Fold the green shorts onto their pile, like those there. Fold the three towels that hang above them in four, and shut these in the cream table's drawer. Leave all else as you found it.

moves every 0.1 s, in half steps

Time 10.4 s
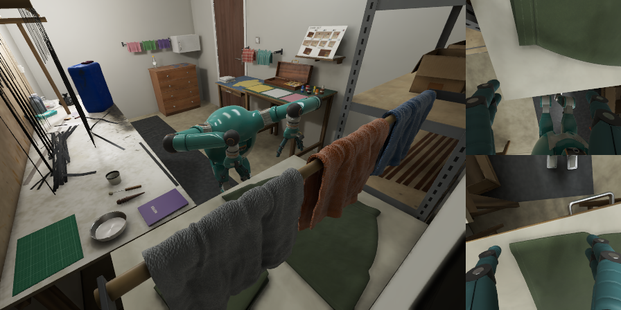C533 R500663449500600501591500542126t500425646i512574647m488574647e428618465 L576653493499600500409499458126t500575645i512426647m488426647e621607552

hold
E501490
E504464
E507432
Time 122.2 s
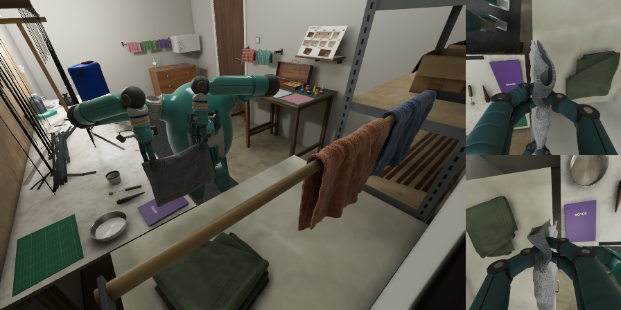C533 R430604402505599485442515580000t500492643i512509646m488509646e359568436 L467604430488595473558485420000t500508643i512492646m488492645e542559476

R543512444498500496500 L545512444496500498500
R550516436496500496500 L552516437496500496500
R552520435497498494500 L554520437494500495500
R548522438495498493500 L550520438494500495500
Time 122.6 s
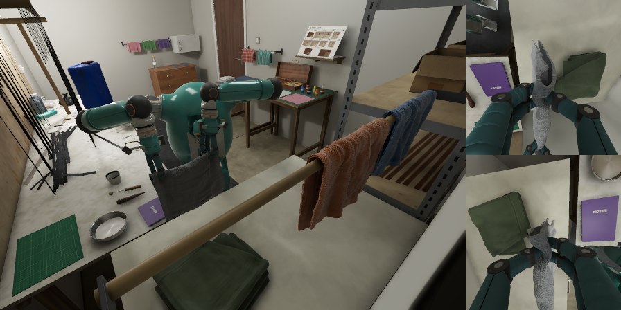C533 R441607389509598483442519579000t500492643i512509646m488509646e369571430 L478607416490595470558481421000t500508643i512492646m488492645e545562476

R541524444495500493500 L545522444494500497500
R539524449497500494500 L539524449494500497500
R532526455497500494500 L534524455494500495500
R528528460496500496500 L530528461494500495500t500482490i500518491
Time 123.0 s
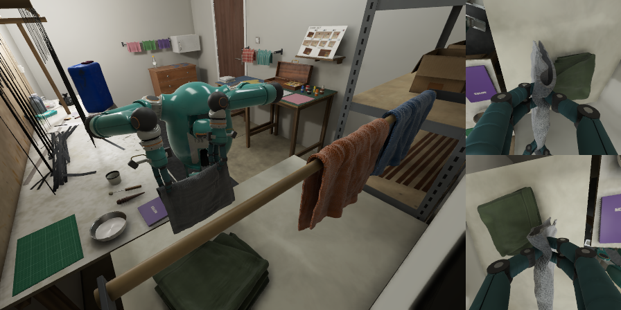C533 R449613378513597481443523579000t500492643i512509646m488509646e378575427 L487613406492594467557477421000t500508643i512492646m488492645e546566476

R523532464496500496500 L525532466
R523534470 L523534470498500498500
R521538472496500498500i500482491 L521538472498500498500
R519540474 L519540474496500498500
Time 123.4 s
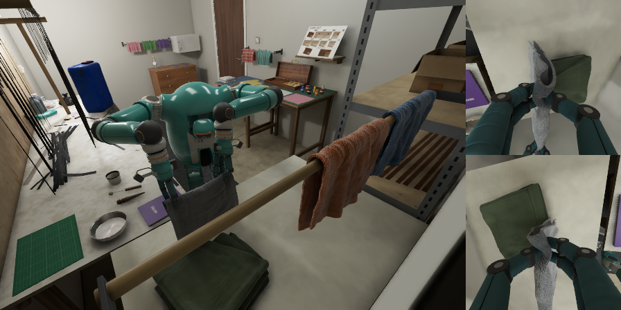C533 R454620372515597479443526578000t500492643i512509646m488509646e383578425 L492620399494593465556474422000t500508643i512492646m488492645e546571475

R514540479 L514540479
R511538485496500498500 L511536485
R505534494 L505532494498500498500
R498530502 L500532502
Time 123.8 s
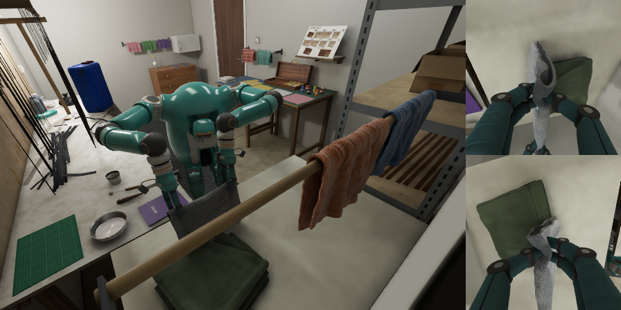C533 R456628369516596478444528578000t500492643i512509646m488509646e385583424 L494628396495593464556472422000t500508643i512492646m488492645e546575474

R493526509 L491528511
R488526517 L486524517
R484524521 L486524521500498498500
R482524522 L484526523502498498500
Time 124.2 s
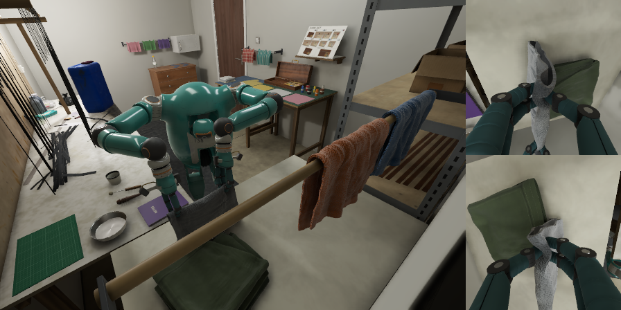C533 R453634373516596478444528578000t500492643i512509646m488509646e381585425 L491634400496593464556472422000t500508643i512492646m488492645e547578474

R481528526 L481528526
R481528528502500500500 L479528528502500500500
R479530530502500502500 L477530530504500500500
R475530534502500502500 L475532534
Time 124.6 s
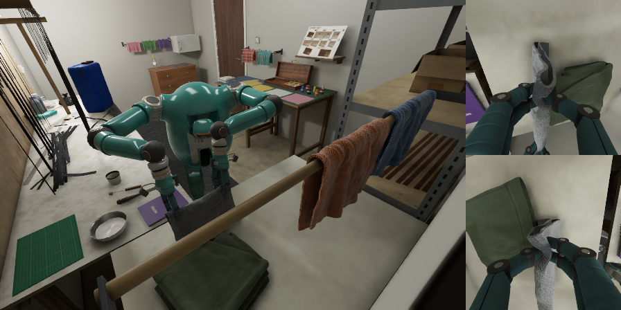C533 R448640379515596478444527578000t500492643i512509646m488509646e374588427 L486640406496594466557474422000t500508643i512492646m488492645e547580474

R473532536 L472534538504500498500
R472532538502500500500 L472532538
R474534538504500500500 L473532536502498500500
R475534536504500502500 L475534536504498500500
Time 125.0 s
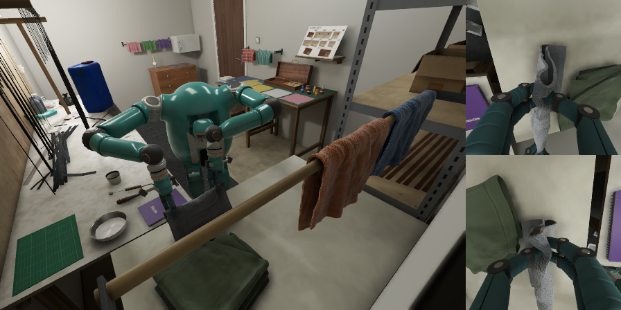C533 R442647387515597480444525579000t500492643i512509646m488509646e366590430 L480647414497594467557475422000t500508643i512492646m488492645e546583473

R477534532 L477534534
R479534530502498502500 L477534530504500500500
R477534530 L479534528504500500500e488510495
R479534528502500500500 L479534528504500498500
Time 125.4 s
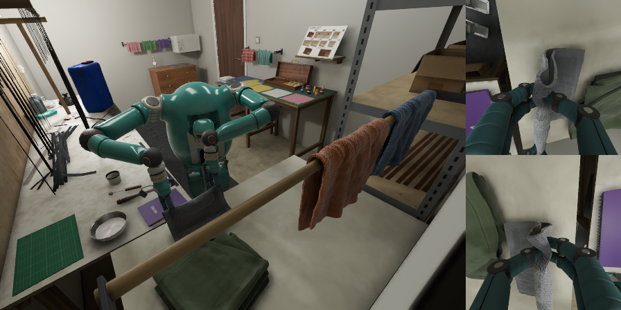C533 R438655394514597481443523579000t500492643i512509646m488509646e361592433 L476655421497595470557477421000t500508643i512492646m488492645e544587472

R481534526504500500500 L479534526
R481536526504500502500e485504509 L481536526504500500500
R484534523 L484534525504500500500
R484532521502500502500 L484532521
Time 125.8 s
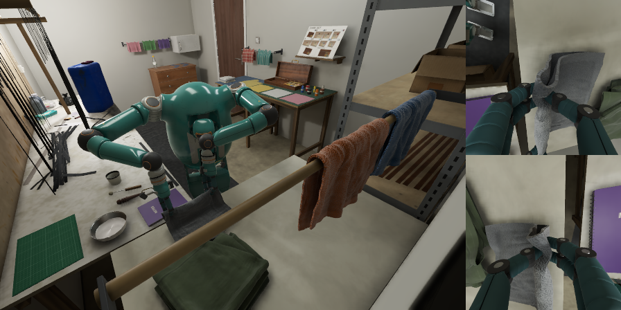C533 R434662399513598483443521579000t500492643i512509646m488509646e357594435 L472662427498596472557479421000t500508643i512492646m488492645e541590471

R484532521 L486530519502498500500
R486528519 L486530519
R488526517 L488526517
R491524513 L491524513
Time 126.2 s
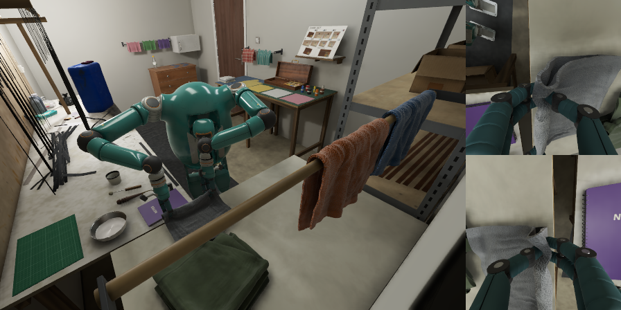C533 R431668403512598483443521579000t500492643i512509646m488509646e355596437 L469668430498596473558479421000t500508643i512492646m488492645e539594471

R491520511 L491520511
R493514509 L493516509
R495510506 L495510506
R498506502 L498506504
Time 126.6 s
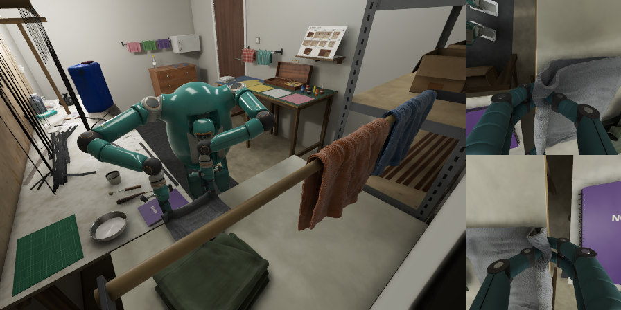C533 R430671405512598483443521579000t500492643i512509646m488509646e353597438 L467671432498596473558479421000t500508643i512492646m488492645e538597470

hold
R500500500
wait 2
Rt500513494i500485494m500487494 Lt500486494i500515494m500511495
R500500502t500510496i500488495m500489496 Lt500489495i500512495m500509496
R500502502t500508497i500489496m500491496 L500500500t500491496i500511496m500508497
R498502502t500503499i500495497m500496498 L498502502t500496499i500505498m500503499
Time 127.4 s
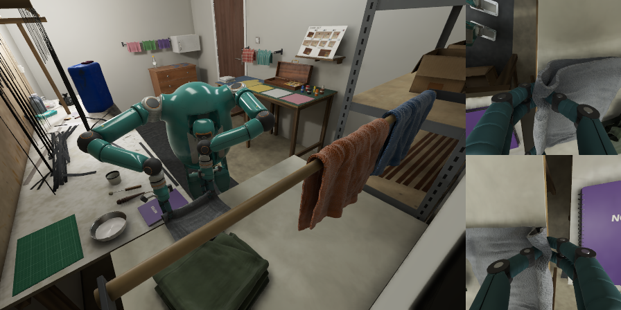C533 R430672405512598483443521579001t500491643i512509647m488509646e353597438 L467672432498596473558479421000t500509643i512492647m488492646e538597470

R498502504t500494501i500504499m500504499 L498502504t500505501i500495499m500495500
R498502504t500492502i500506500m500507500 L498502504t500508502i500493500m500493501
R498502504t500489502i500509500m500509500 L498502504t500511502i500490500m500490501
R498500504 L498502504t500509502
